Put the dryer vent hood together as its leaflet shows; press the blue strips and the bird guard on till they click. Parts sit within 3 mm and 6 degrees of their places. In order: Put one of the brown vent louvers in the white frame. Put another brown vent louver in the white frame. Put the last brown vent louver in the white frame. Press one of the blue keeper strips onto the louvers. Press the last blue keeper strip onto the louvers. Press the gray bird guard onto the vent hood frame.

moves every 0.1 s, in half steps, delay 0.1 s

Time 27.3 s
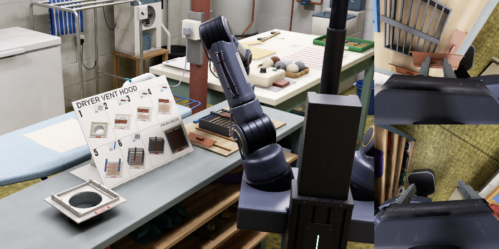C523 R699649710500600500599500484110e688587632 L551686724500600501593500464031e526590659

L419498379498476501500
L419498379498476501500
L419500379500474500500
L421500387500474500500
L421498391498474501500
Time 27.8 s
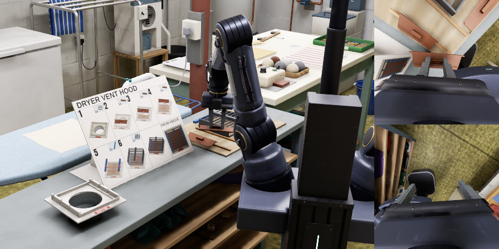C523 R699649710500600500599500484110e688587632 L530686693500600501599500486031e539584628

L421498398498476501500
L418500400498476501500e547498481
L415500400498474501500
L414498402498474501500
L408498397498474501500
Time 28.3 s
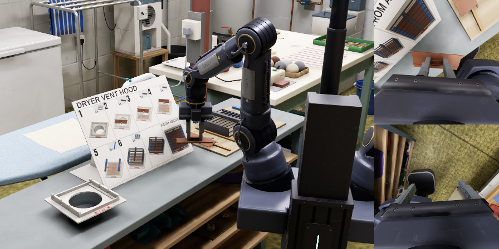C523 R699649709500600500599500484110e688587632 L510686666500600501600499509031e552584617

L409500394498476501500
L409500389498476501500
L406500384498474501500
L406498382497474502500
L409500382496474500500
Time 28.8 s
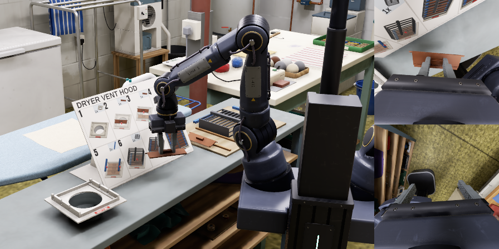C523 R699649709500600500599500484110e688587632 L487686639501600502595499532031e548583624

L418500389497476499500
L422498395498478501500e377542636
L421496398498480504500e361570625
L420498397497480502500
L416500390498478501500
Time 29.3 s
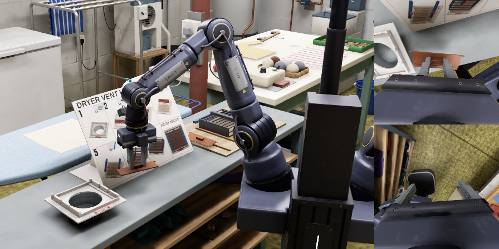C523 R699649710500600500599500484110e688587632 L465686611500600501586499552031e521591651

L414502384500476500500
L420502389501476502500
L430502402499480503500
L448504426499484503500
L469506458
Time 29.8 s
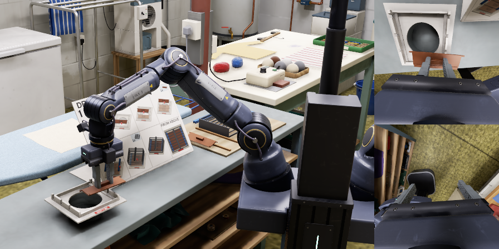C523 R699649709500600500599500484110e688587632 L444687583500600501574499568031e491615644

L485504479498494501500
L494502494
hold
hold
L502498499
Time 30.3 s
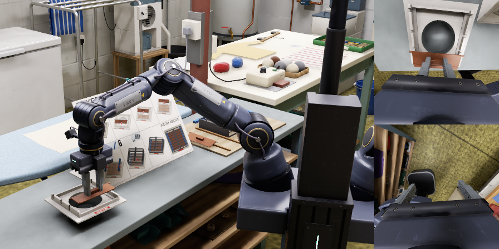C523 R699649709500600500599500484110e688587632 L440688577500600500570500571031e487620638

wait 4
L503498501
hold
L503498501
hold
hold
L497508499
L497516499503498501500
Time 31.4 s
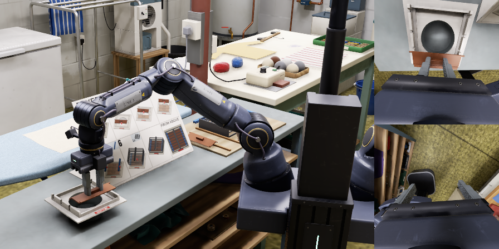C523 R699649709500600500599500484110e688587632 L440688578500600500570500571031e488620639

L497514499
L500506500
L502502499
hold
hold
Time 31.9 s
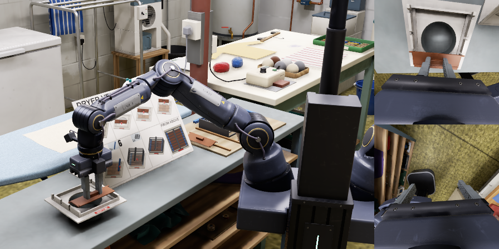C523 R699649709500600500599500484110e688587632 L439691578500600501570500572031e487621638

hold
L503504501
L504512502498500501500
L504520502e495510510
L503522501
L502520499
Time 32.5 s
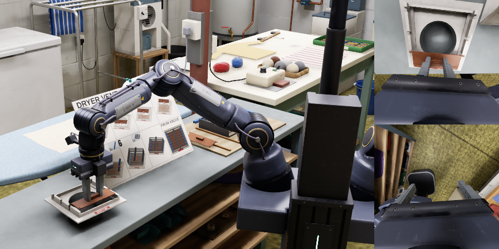C523 R699649709500600500599500484110e688587632 L439693578499600500570500572031e486622639

L502512499500500500521
hold
hold
hold
hold
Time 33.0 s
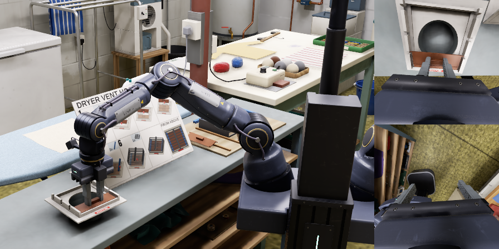C523 R699649709500600500599500484110e688587632 L440696578499600500570500572036e486624639

hold
hold
hold
L502484499
L503468505500502500500
L513460520500510500500
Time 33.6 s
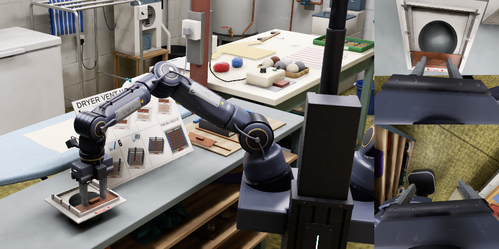C523 R699649709500600500599500484110e688587632 L440694578499600500570500572052e486623639

L525464541500520500500
L542476573500536500500
L559488600500550500500
L570496619500560500500e594410562
L578498623499564498500
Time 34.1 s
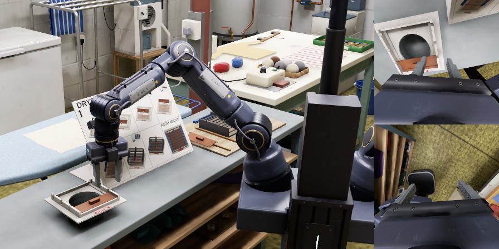C523 R699649709500600500599500484110e688587632 L449688596499600500588501548052e497609650

L582500626499564498500
L585500624501564497500
L587500623501564497500
L588500620502564499500e617456365
L589498619500566500500e589480382
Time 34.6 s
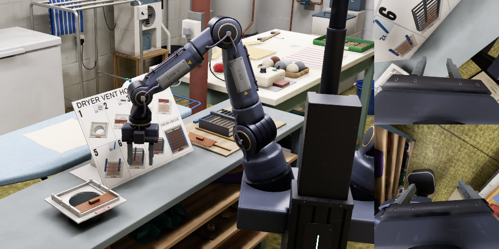C523 R699649710500600500599500484110e688587632 L471689629500600500600500491052e531586643

L589496614500564500500
L592498615500564500500
L592500612500564500500
L594500607501566497500
L593500602501564497500
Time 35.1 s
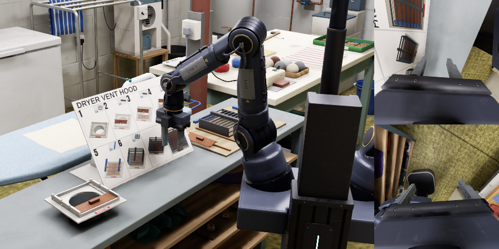C523 R699649709500600500599500484110e688587632 L495688658499600500578501437052e546584620

L594500600501564497500
L596500599501564497500
L594500595501564497500
L594500592502564499500
L600500594502566499500
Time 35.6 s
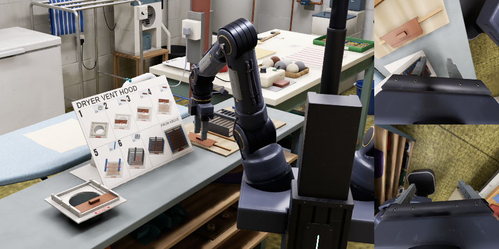C523 R699649709500600500599500484110e688587632 L520688684499600500530500404052e539585621

L601500593501564497500
L605500595499566498500
L606500592499564498500
L613500593501564497500
L613502588501562497500
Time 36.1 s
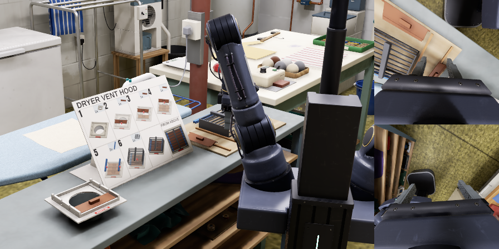C523 R699649710500600500599500484110e688587632 L547688708499600500471500404052e530586642

L598506576501554497500
L583510562499544498500
L551512537499528498500
L529514520502516499500
L510510508
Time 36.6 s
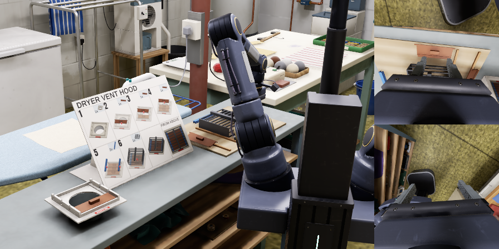C523 R699649710500600500599500484110e688587632 L568690724500600499436499423052e533590666

L503506501
hold
hold
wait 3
L498500497
hold
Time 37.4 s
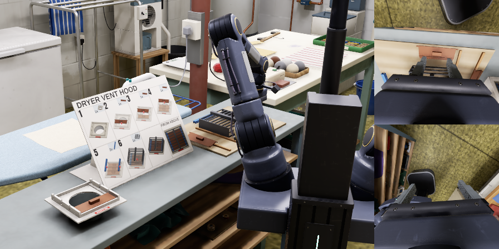C523 R699649710500600500599500484110e688587632 L568692725500600500436500423052e533591668

L498498497
hold
hold
L499512498
L499526498
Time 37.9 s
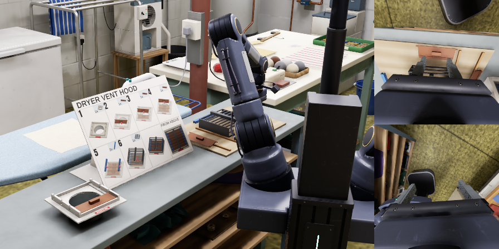C523 R699649710500600500599500484110e688587632 L568692724500600500436500423052e533590668

L501544497
L501554497499500498500
L499550498
L499538498500500500460
L498524497501500502460
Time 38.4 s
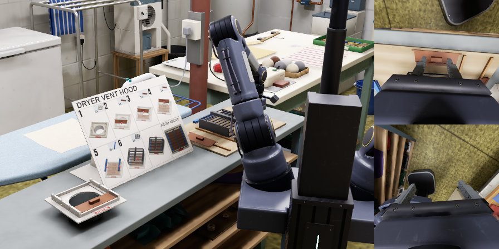C523 R699649710500600500599500484110e688587632 L568703724501600500436500423052e534593675

L501510497500500500460
L499502498
L499500498500500500460
L499500498500500500468
hold
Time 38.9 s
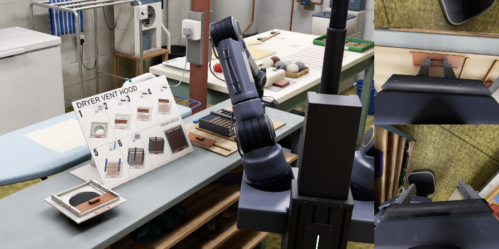C523 R699649710500600500599500484110e688587632 L568706724500600500436500423031e535594677

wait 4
L499484498
L495464496500496500500
L482430483500490500500
L465410465500480500500
L437420443500464500500
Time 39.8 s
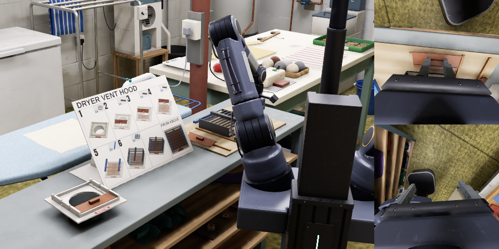C523 R699649710500600500599500484110e688587632 L567699723500600500438500421031e533592671

L412450422500450500500
L397478408498440501500
L391492403498436501500
L394500401498434501500
L398500398500434500500
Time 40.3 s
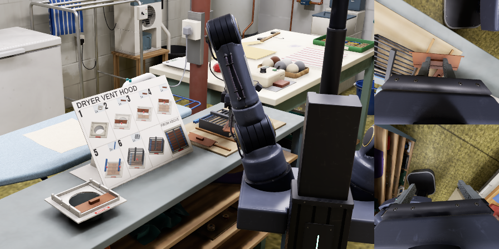C523 R699649709500600500599500484110e688587632 L545687704500600500478500402031e531586639

L405500399500436500500
L409500398498436501500e552502424
L414500402498436501500
L414500402498434501500
L412500399498434501500
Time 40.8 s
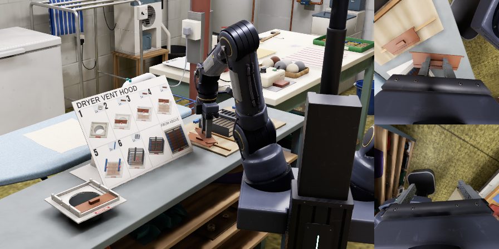C523 R699649709500600500599500484110e688587632 L520687678501600501536500407031e541586616

L411500397498434501500
L408498397498434501500
L405500394498434501500
L401500392498436501500
L398500387498434501500
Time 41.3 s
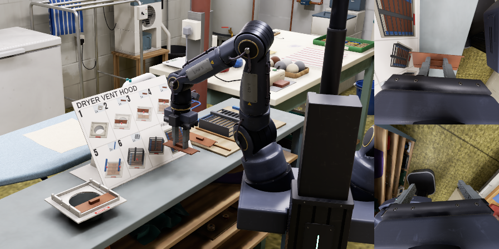C523 R699649709500600500599500484110e688587632 L497687653501600502582500442031e550585614

L397500390498436501500e448492576
L399502393497438499500
L411502404496446500500
L421498417497452502500e400532643
L424496422498456504500e387556637
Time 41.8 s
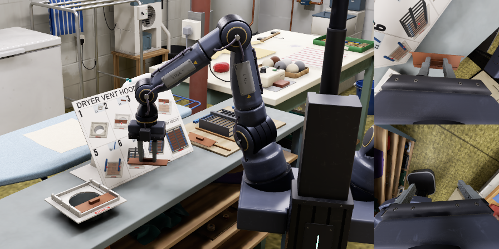C523 R699649709500600500599500484110e688587632 L472687626502600502600498495031e535584636

L418498416498452501500
L411500409498448501500
L406502400498444501500
L401500392499438503500
L407504398501442502500
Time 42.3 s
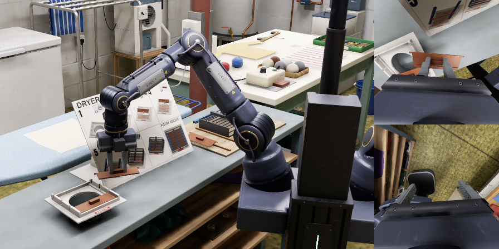C523 R699649710500600500599500484110e688587632 L450687604501600500592499539031e503605657

L422508414501450502500
L446512439499464503500
L469512465499478503500
L487510487
L497506495498498501500
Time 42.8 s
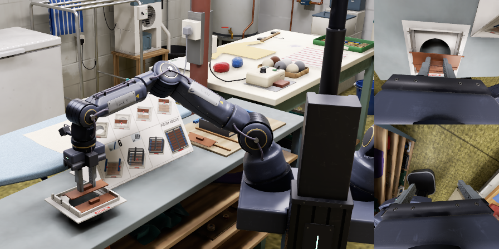C523 R699649709500600500599500484110e688587632 L433690585500600501571499571031e485624642

hold
hold
L500498500
hold
L503500501
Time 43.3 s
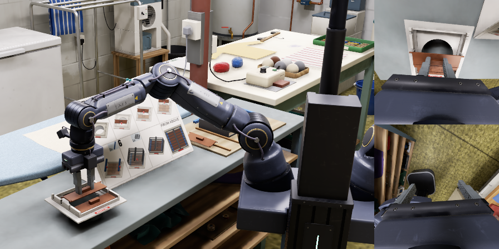C523 R699649709500600500599500484110e688587632 L432691585499600501570500571031e485625642

L501504502500498500500
L500512504
L501520502
L503522501
L502518499e493514504
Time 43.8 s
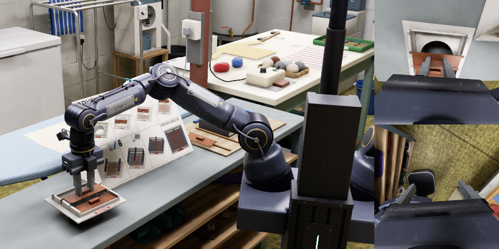C523 R699649709500600500599500484110e688587632 L432694585499600501569500572031e485626642

L502510499500500500521
L502504499
hold
hold
hold
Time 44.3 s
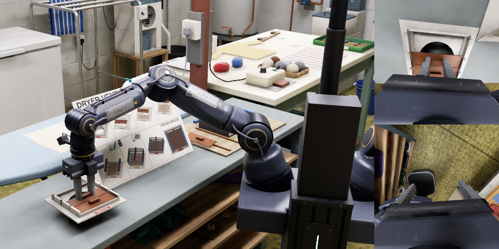C523 R699649709500600500599500484110e688587632 L432696585499600500569500572031e484627643

hold
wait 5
L503498501
hold
hold
L502496499
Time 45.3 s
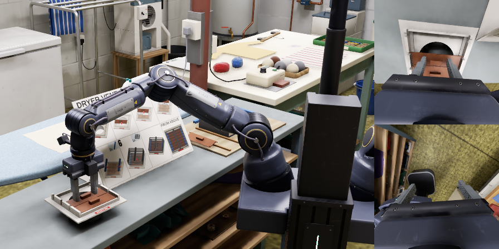C523 R699649709500600500599500484110e688587632 L432696585499600501569500572052e484627643

L503484501
L505464504
L516434518500506500500
L531410535501514502500
L554424565502524503500
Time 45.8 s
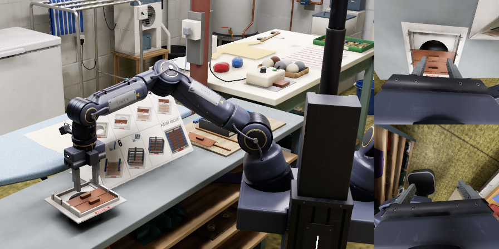C523 R699649709500600500599500484110e688587632 L434687588499600501572500570052e486623644

L574456591504532502500e584410568
L586482607504536502500
L588494605503536501500
L586498602504536500500e639396474
L582500595504534500500e643406415
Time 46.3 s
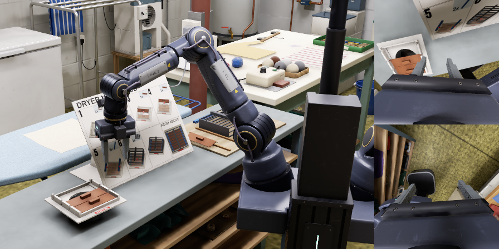C523 R699649710500600500599500484110e688587632 L454678613497600504589501546052e510599657

L580502592504534500500e637430367
L585504605507538500500e622460350
L592498615506540501500e601484374
L597496619506542501500e576498409
L596498615506542501500
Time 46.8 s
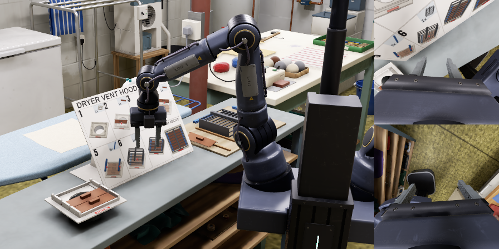C523 R699649709500600500599500484110e688587632 L476679640498600509599501515052e543583627

L595498613506542499500
L598500614506542499500
L596500610505540497500
L596500610507542496500
L587500608507542496500
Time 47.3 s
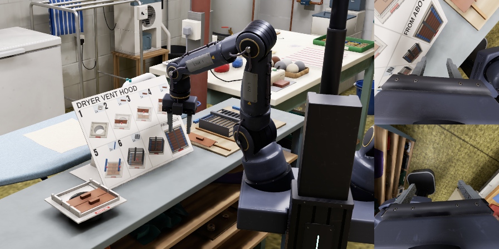C523 R699649709500600500599500484110e688587632 L501678669501599513597502477052e551585614

L578502612507542496500
L562502624507542496500
L541506628506538494500
L523522617504532495500
L513540598505528497500
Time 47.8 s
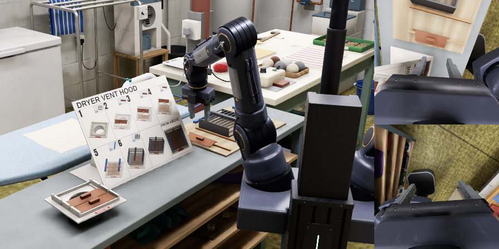C523 R699649709500600500599500484110e688587632 L517679700509598516583501444052e539585623

L503554559503516498500
L501556528502508499500
L498542508502502499500
L498524501
hold
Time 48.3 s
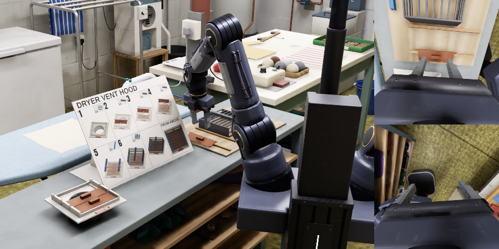C523 R699649710500600500599500484110e688587632 L518691711512598516576501435052e531586642

hold
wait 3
L498500497
hold
hold
hold
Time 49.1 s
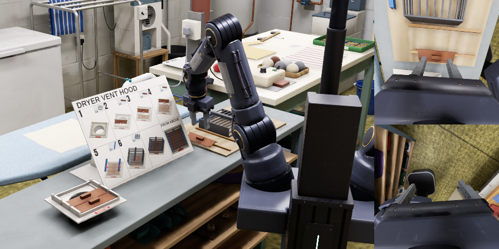C523 R699649710500600500599500484110e688587632 L518692711512598516577501436052e530586643

L501498497498500501500
L499498498497500502500
L500502500495500503500
L500506500493502504500
L500518500492502502500
L500530500494500501500
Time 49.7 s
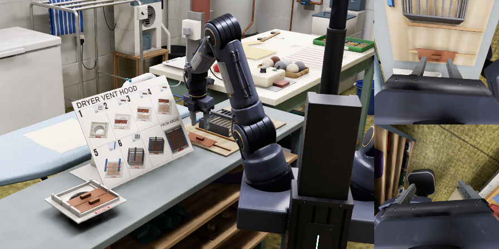C523 R699649710500600500599500484110e688587632 L518692712510599513576501435052e530586645

L499542498
L500544496
L501538497
L501528497500500500460
L501518497500500500460
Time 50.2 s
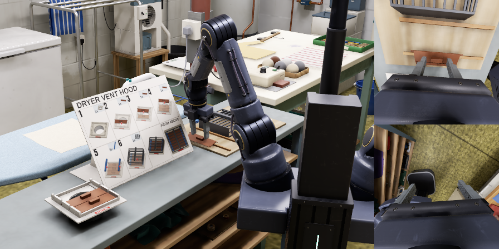C523 R699649710500600500599500484110e688587632 L518702712509599510576499435052e527588653

L499506498501500502460
hold
L501500497500500500460
L501500497500500500469
hold
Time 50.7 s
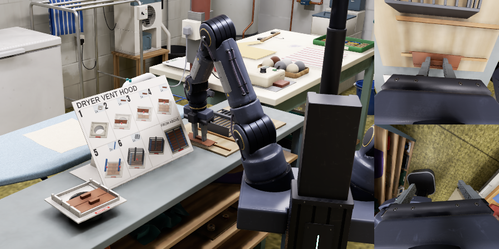C523 R699649710500600500599500484110e688587632 L518705712509599510576500435031e527589654

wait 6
L501486497
L504466495
L514428480500494500500
L524398459498488501500
L535388431497480502500
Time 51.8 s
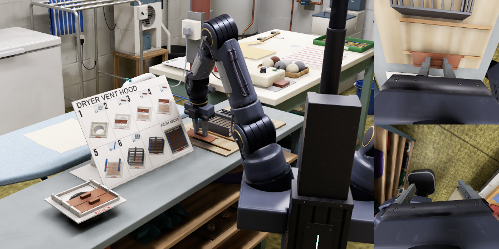C523 R699649710500600500599500484110e688587632 L519697710509599510577500436031e529587647

L537398407495472503500e553494357
L510432393494464501500e559504375
L475468391492462502500e558508408
L444492394491462501500
L425498396491462501500
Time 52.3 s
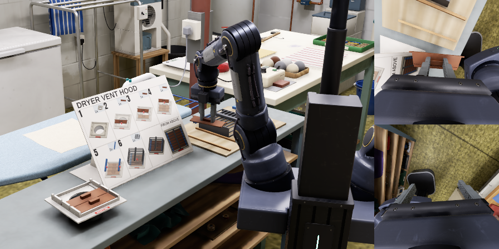C523 R699649709500600500599500484110e688587632 L522677687504600508591500459031e542586615

L413500396491462501500
L409500394492464502500
L407500390492464502500
L404500390492462502500
L397500390491460501500
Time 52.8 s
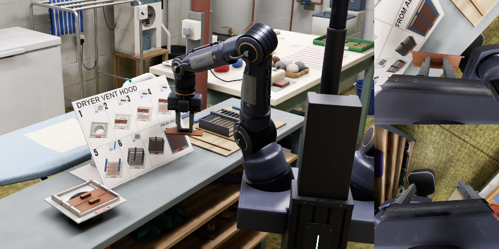C523 R699649709500600500599500484110e688587632 L501676661501600503600499491031e552586609

L394500392491462501500
L387502393491462501500
L386502394491462501500
L399500407493468500500
L411498421493472500500
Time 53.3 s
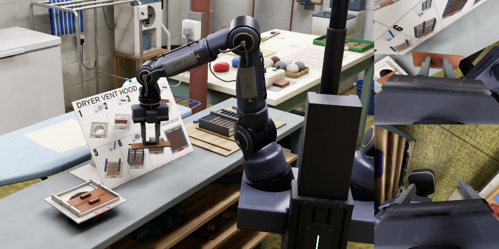C523 R699649709500600500599500484110e688587632 L473677633502600497597498525031e541584625

L416496427491474501500e388550665
L412496425491472501500
L410502419494472499500
L406502415494470499500
L398500406494466499500
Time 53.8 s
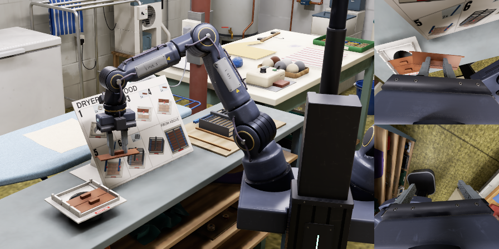C523 R699649710500600500599500484110e688587632 L450676614505600492587499549031e511598658

L400510409494466499500
L412528418496470498500
L437546440497480499500
L465558465498488501500
L484552486
